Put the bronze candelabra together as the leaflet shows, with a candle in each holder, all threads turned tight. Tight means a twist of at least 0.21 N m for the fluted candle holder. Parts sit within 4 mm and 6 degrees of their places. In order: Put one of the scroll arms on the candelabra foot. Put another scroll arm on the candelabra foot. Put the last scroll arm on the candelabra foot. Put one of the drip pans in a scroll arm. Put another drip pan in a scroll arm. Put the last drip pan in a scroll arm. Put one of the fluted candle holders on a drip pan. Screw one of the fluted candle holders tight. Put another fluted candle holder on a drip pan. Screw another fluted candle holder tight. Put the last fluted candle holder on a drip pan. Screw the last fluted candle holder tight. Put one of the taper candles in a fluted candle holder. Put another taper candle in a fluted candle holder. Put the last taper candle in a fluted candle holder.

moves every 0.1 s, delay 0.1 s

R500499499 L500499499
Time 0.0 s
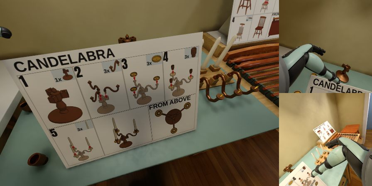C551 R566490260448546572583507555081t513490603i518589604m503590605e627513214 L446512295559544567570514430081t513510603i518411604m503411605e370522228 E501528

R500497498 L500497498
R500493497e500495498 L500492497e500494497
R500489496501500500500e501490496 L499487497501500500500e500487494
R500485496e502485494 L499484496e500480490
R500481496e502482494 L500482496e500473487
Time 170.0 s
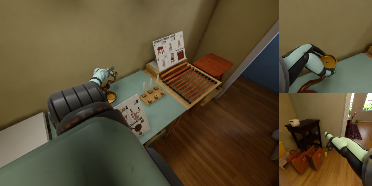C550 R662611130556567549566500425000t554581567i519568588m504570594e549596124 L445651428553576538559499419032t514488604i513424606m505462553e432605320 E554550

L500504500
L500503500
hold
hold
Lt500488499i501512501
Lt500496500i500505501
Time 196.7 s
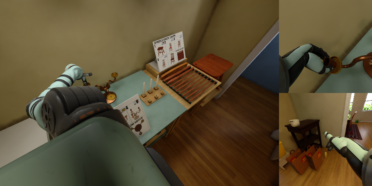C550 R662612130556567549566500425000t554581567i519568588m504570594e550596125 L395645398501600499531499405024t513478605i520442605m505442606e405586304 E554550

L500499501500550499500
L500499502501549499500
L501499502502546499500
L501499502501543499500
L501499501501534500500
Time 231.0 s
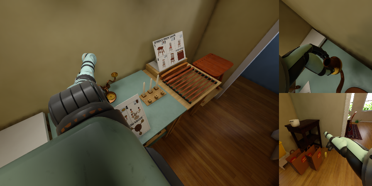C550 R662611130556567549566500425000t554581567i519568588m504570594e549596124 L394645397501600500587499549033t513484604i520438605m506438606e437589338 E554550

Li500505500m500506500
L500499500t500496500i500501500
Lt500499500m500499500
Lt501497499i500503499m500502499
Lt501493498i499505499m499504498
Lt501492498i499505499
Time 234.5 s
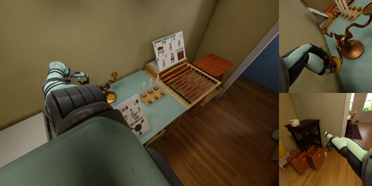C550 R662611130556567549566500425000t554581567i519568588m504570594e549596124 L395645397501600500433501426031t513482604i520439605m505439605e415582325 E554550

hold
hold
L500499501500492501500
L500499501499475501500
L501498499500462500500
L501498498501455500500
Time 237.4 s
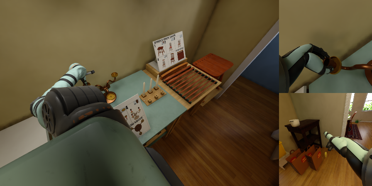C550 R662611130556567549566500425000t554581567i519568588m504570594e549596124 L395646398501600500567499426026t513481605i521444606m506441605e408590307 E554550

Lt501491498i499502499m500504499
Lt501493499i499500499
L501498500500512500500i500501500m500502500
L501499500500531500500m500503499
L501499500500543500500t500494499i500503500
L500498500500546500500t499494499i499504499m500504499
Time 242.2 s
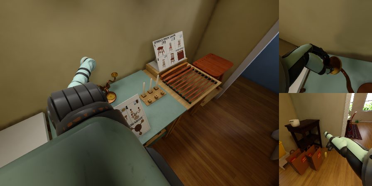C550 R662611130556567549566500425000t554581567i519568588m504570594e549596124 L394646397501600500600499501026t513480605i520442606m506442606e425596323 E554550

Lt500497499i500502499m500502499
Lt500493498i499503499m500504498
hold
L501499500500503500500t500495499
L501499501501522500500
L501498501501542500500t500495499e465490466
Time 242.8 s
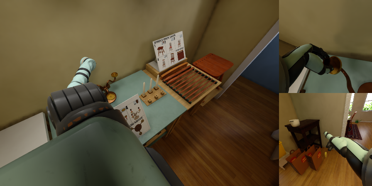C550 R662611129556567549566500425000t554581567i519568588m504570594e549596124 L394646397501600500599499487024t514479604i520443606m506442605e421596319 E554550

L500498499500551500500t499494499
L500498499500553499500t499493499
L501498500501554499500t498492498i500504499
L502499500501554499500t497492498m500504499
L502499500501551499500t497493498
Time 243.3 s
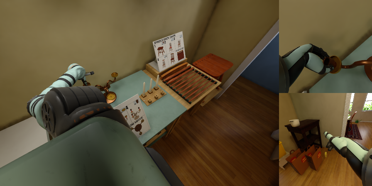C550 R662611130556567549566500425000t554581567i519568588m504570594e550596125 L395646398501600499543498410024t515478604i520442606m505442605e405585305 E554550

L500498501501548499500
L498497501501547500500
L498497501501548500500t494494499
L501498501502537499500
L502498501502518499500
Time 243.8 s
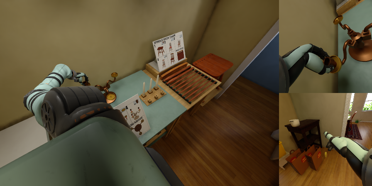C550 R662611130556567549566500425000t554581567i519568588m504570594e549596124 L394646397500600500461500408024t513479604i520442605m505443605e407584311 E554550

hold
hold
hold
hold
hold
L501498500
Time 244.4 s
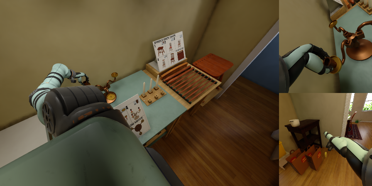C550 R662611130556567549566500425000t554581567i519568588m504570594e550596124 L394646397501600500458500409024t512479604i520442605m505443605e408584312 E554550

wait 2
Lt499494499i499503499m500501500
Lt500498500i500501500
Lt500501500i500499500m500499500
Lt500501500i500499500m500499500
L502498500t500502500i500498500m500498500
Lt500502500i500497500m500497500
Lt500505500i500495500m500495500
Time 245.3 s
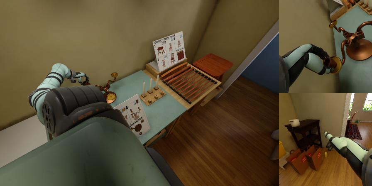C550 R662611130556567549566500425000t554581567i519568588m504570594e549596124 L395646397501600500458500409028t513482605i520440606m505441605e408584312 E554550

Lt500504500
Lt500502500i500498500
hold
L501498501500496500500
L500498501499480500500
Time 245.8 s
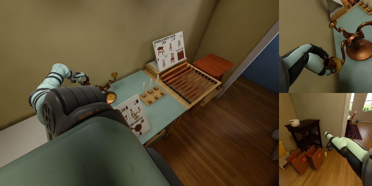C550 R662611130556567549566500425000t554581567i519568588m504570594e549596124 L395646397501600500459500409036t513485605i520436606m505437605e407584312 E554550

L500499500499465500500
L501499499500459500500e485484484
L503498500501463500500
L503498501501478499500
hold
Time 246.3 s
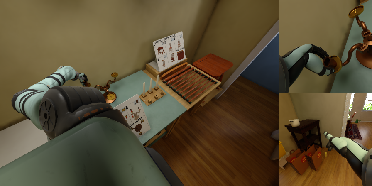C550 R662612130556567549566500425000t554581567i519568588m504570594e550596125 L395645398501600500518500402036t513485605i520436606m505437605e402578306 E554550

L500499501500499500500
hold
Lt500495500i500504500m500504500
L501499500t500494500i500506500m500505500
Lt500494500i500506500m500505500
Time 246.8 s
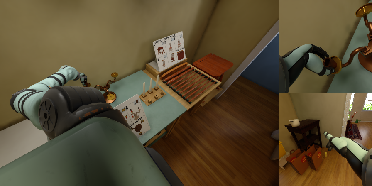C550 R662611130556567549566500425000t554581567i519568588m504570594e549596124 L394646397501600500520500402032t513483605i520438606m505438605e402578305 E554550

Lt500494500i500506500m500505500
Lt500499500i500502500m500505500
Lt500498499i500502499m500501499
Lt502484495i499508497m500506497
Lt503472490i498513496m500511495
L501498500500501500500t503470489i498515496m499513495
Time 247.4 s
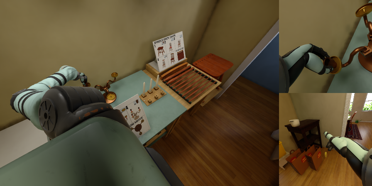C550 R662611130556567549566500425000t554581567i519568588m504570594e550596124 L395646397501600500520500402023t512479604i521443605m505443605e402578305 E554550

L501498500500507500500m499513495
L501498500500513500500t504471488i497515495
L501498500500516500500i497516495m500514494
L501498500500516500500
L501498500500516501500t501471487i498517494
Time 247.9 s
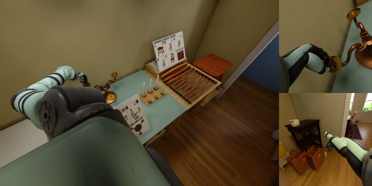C550 R662611130556567549566500425000t554581567i519568588m504570594e550596124 L395646397502600500498500400021t516477604i520443606m504444605e402579306 E554550

L501499500500514501500t500469487i497518494m500514494
L502499500500509500500t498470487
L502498500m501514494
hold
Lt496470486i498519493
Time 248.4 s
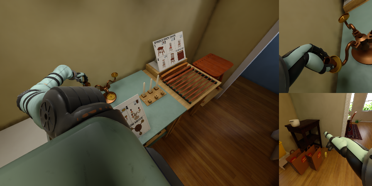C550 R662611130556567549566500425000t554581567i519568588m504570594e550596124 L394646397501600500484500401021t517477604i519442606m504445605e404581307 E554550

L502499500500502500500
L502498500500508500500
L502498500500513500500
L502499500500510500500t495470487
hold
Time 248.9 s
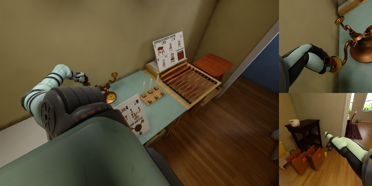C550 R662611130556567549566500425000t554581567i519568588m504570594e550596124 L394646398501600501472501404021t517477604i519442605m504445605e405583309 E554550

hold
L502498499499502500500t494470486
L501499500499508501500
L501499500500514501500t493470486i498518494
L502498500500511500500
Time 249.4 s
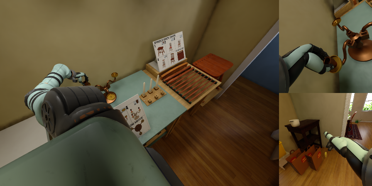C550 R662611130556567549566500425000t554581567i519568588m504570594e550596124 L394646398501600501461501408021t517477604i520442605m504444605e407583312 E554550

hold
hold
Lt492470486
Lt498477492i499514496m500510496
Lt497492498i500505499m500504499
Lt501500500i500499500m500499500
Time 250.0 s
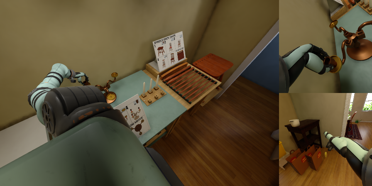C550 R662611130556567549566500425000t554581567i519568588m504570594e549596124 L394646398501600500458501409022t515478604i520442606m504445605e407583313 E554550

Lt500501500
Lt500501500i499498500m500498500
Lt500502500i499498500m500498500
Lt499506500i500495500m500494500
Lt498510500i500492500m501490500
Lt497508500i501495500m501492500
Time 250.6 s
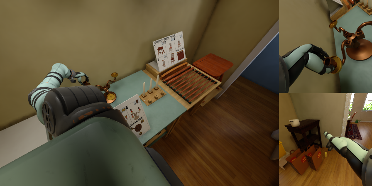C550 R662611130556567549566500425000t554581567i519568588m504570594e549596124 L394645398501600500457500409032t516483605i519437606m504439605e407583313 E554550

Lt498504500m501496500
Lt498500500
hold
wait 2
L502499500499486500500t500498500i500501500
L502499499499471500500t500492499i499504499m500503499
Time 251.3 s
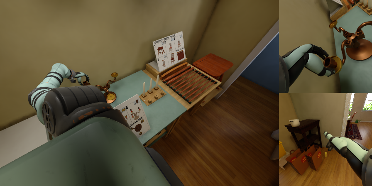C550 R662612130556567549566500425000t554581567i519568588m504570594e549596124 L394646398501600500460500408042t513488605i520434606m505433605e406583311 E554550

L502498499500467500500t500498500i500503500m500502500
L502498499500470500500t500495499i500504499m500503499
L502499500501482500500t500501500i501500500m500501500
L502499501t500501500i500499500
L501499501500499499500i500499500
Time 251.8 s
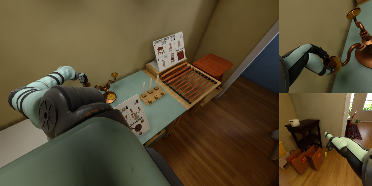C550 R662612130556567549566500425000t554581567i519568588m504570594e549596125 L395646397501600500506500400034t513483604i520437605m505436605e401576306 E554550

hold
hold
hold
hold
Lt500495500i500504500m500504500
hold
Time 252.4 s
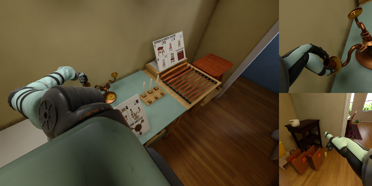C550 R662612130556567549566500425000t554581567i519568588m504570594e550596124 L395646397502600500507500400035t513484604i520437605m505436605e401576306 E554550

Li500504500m501504500
Lt500496500i500504500m501504500
Lt500496500i500504500m500504500
Lt500501500i500504500m500501500
Lt500494499i499502500m500502500
Lt501481494i499507498m500508497
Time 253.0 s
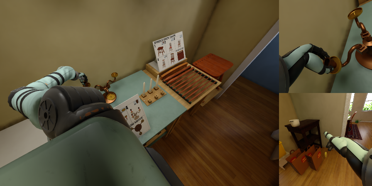C550 R662612130556567549566500425000t554581567i519568588m504570594e549596124 L395646397502600500507500400025t513480605i520443605m506441605e401576306 E554550

Lt503469488i498513496m499513495
Lt503468487i498515495m499515494
L501499501500503501500t503469487i498516495m499516494
L500498501500510501500
L500498501500515500500
L500499501500516500500t501469486
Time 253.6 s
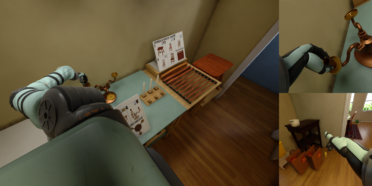C550 R662612130556567549566500425000t554581567i519568588m504570594e549596124 L395646397501600500493500400021t515477604i521443605m505443605e402578307 E554550

L499499500500516500500
L500499500500516500500
L501499501500512500500
L501498501500506500500t495470487i497517494
hold
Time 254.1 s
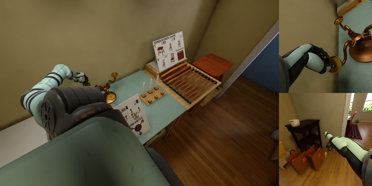C550 R662611130556567549566500425000t554581567i519568588m504570594e549596124 L394645397501600500471501404020t520476604i521443605m504444605e405582309 E554550

L501499500t493471487
hold
Lt492471487
hold
L500499500t491471487
hold
Lt490471486
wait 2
L500499500500509500500t489471486
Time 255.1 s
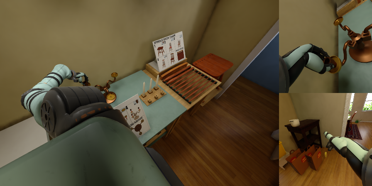C550 R662612130556567549566500425000t554581567i519568588m504570594e549596124 L394646397501600500471501404021t517477604i520443605m504444605e405582309 E554550

L500499500500515500500
L501499501500511500500
hold
Lt496471488
Lt507473489i497520493m501513494
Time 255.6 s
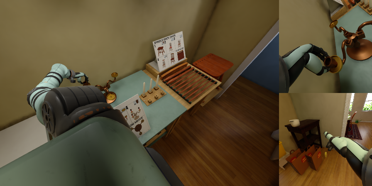C550 R662611130556567549566500425000t554581567i519568588m504570594e549596124 L394646398501600500458501409000t500462598i520447604m505453601e407583313 E554550

Lt514486496i498514496m500506498
L501498499500500500500t512490497i498512496m499508497
Lt511491497
Lt511489495i498512495m499512495
Lt510489495i498512496
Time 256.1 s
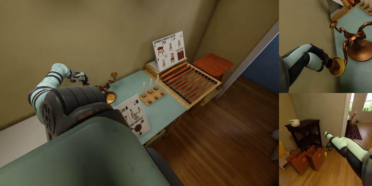C550 R662611129556567549566500425000t554581567i519568588m504570594e549596124 L394646398502600501458501409000t506455597i519453603m505450604e407583313 E554550

hold
Lt508493497i499508497m499510495
Lt505508503i501496500m499500498
Lt504527507i501487502m500488501
Lt504533507i501483502m500485501
Lt502536506i501482501m500486501
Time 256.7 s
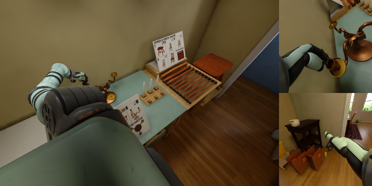C550 R662611129556567549566500425000t554581567i519568588m504570594e549596124 L394645398502600501457501409001t508460599i520447605m506444605e407583313 E554550

Lt506535503i500489500
Lt509531501
L501500499t511524500
Lt511518499
Lt510512499
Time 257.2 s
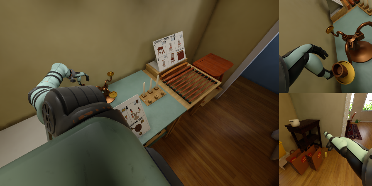C550 R662611129556567549566500425000t554581567i519568588m504570594e550596124 L394646398501600500457501410051t511497604i520433605m506433605e408583313 E554550

Lt509506499
Lt508500500
Lt507494501
L503498500t507491501
Lt506489501
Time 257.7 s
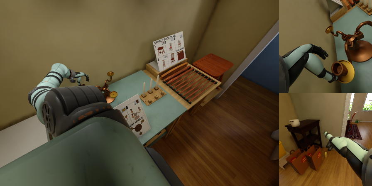C550 R662611130556567549566500425000t554581567i519568588m504570594e550596124 L394646398501600500457501410056t514502604i520433605m506433605e408583313 E554550

Lt506488500
Lt506488500
Lt506487500
Lt507486499
Lt507485499
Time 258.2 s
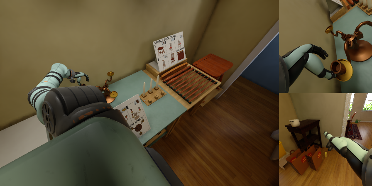C550 R663611130556567549566500425000t554581567i519568588m504570594e550596125 L394645398501600500457501410050t512496604i520433605m506433605e408583314 E554550

Lt508484499
Lt508484499
Lt509487500i500497500m500497500
L503499502t510493501i500492500m500492500
L501500502500499500500t511501502i500487500m500487500
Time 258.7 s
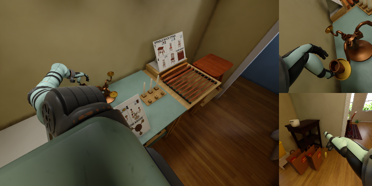C550 R663611130556567549566500425000t554581567i519568588m504570594e550596125 L394645398501600500457501410047t511492604i520432605m506432605e408583314 E554550

L501497503t511505502i500486500m500484500
L501492503t510506501
L500484502t508505500i500494500
L500475501500498500500t505504500i500497500
L502469498500493501500t503503499
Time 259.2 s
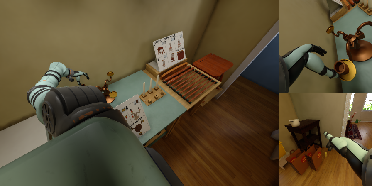C550 R662611130556567549566500425000t554581567i519568588m504570594e550596124 L393641398501600500457500410074t520502605i520415605m506415605e405579312 E554550

L504466494500487500500t495504499
L507469492500483500500t492503499
L508474491500482500500e484477477
L508479492500483499500e490488481
L506483494500486499500t498501500e494495486
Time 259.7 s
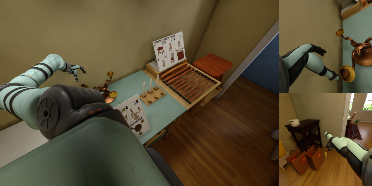C550 R662612130556567549566500425000t554581567i519568588m504570594e550596125 L395625395500600500483500401079t514506604i520415605m506415605e396567301 E554550

L504489497500491499500e497498492
Le499500497
hold
hold
hold
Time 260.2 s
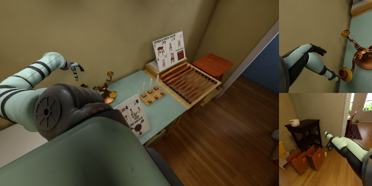C550 R662611130556567549566500425000t554581567i519568588m504570594e549596124 L396622393501600500495500400080t513507604i520415605m506415605e395566298 E554550

B501498506
B502494519
B503489534
B505485548
B506481558
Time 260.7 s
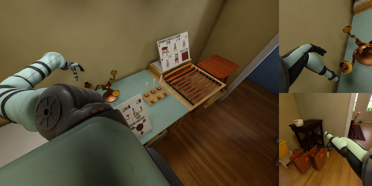C551 R663611129557567549566499425000t554581567i519568588m504570594e554596124 L397622393501600500494500400080t513507604i520415605m506415605e396566294 E554550

B507479564
B507479567
B507480564
B506483555
L500501503 B505486544
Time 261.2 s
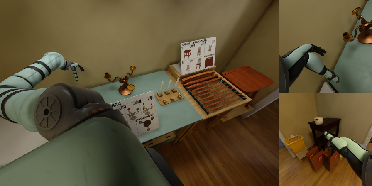C550 R662612130556567549566500425000t554581567i519568588m504570594e552596126 L396621394501600501494501400080t513507604i520415605m506415605e394567297 E554550

B503491530
B501496514
B501497510
B502496521
B503494537
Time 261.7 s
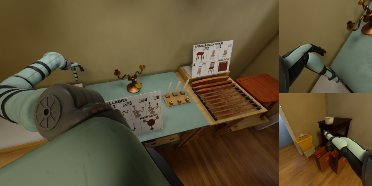C550 R662611130556567549566500425000t554581567i519568588m504570594e551596125 L396622393501600500494500400080t513507604i520415605m506415605e395567297 E554550

B504491551
B504489560
B505488565
B505488566
B504489561
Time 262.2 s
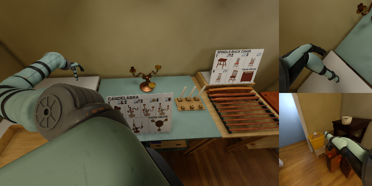C550 R662612130556567549566500425000t554581567i519568588m504570594e553596126 L396621393501600500494500400080t513507604i520415605m506415605e394567296 E554550

B504490552
B503493539
B502496523
hold
hold
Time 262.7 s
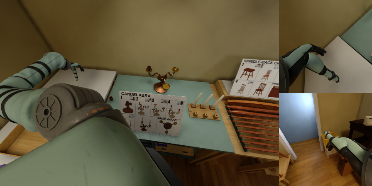C550 R662612130556567549566500425000t554581567i519568588m504570594e549596125 L396621393501600500494501400080t513507604i520415605m506415605e395567299 E554550

hold
hold
hold
hold
hold
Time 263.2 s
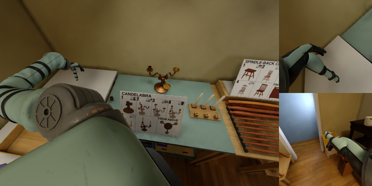C550 R662611130556567549566500425000t554581567i519568588m504570594e550596124 L396622393501600500494500400080t513507604i520415605m506415605e395567298 E554550

hold
hold
L509513501t500498500i500501500m500502500e505518499
L519527500t500493500i500507500m500507500e508528499
L527536498500498500500t500488500i500512500m500512500e509527498
